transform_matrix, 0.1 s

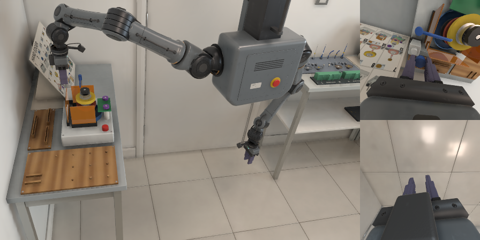R 169 -269 344, 0 0 -100, -100 0 0, 30. L 320 732 993, 0 0 -100, -100 10 0, 27. Base. Camera -1006 815 1777, 71 -35 -61, -39 -92 8
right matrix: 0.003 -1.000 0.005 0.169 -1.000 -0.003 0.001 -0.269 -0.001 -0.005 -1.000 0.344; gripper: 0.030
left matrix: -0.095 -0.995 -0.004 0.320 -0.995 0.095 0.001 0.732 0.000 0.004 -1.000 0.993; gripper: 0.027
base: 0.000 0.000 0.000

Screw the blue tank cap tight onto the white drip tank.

right matrix: 0.003 -1.000 0.004 0.168 -1.000 -0.003 0.002 -0.269 -0.002 -0.004 -1.000 0.343
left matrix: -0.069 -0.998 -0.004 0.336 -0.998 0.069 0.001 0.720 0.000 0.004 -1.000 0.983; gripper: 0.000
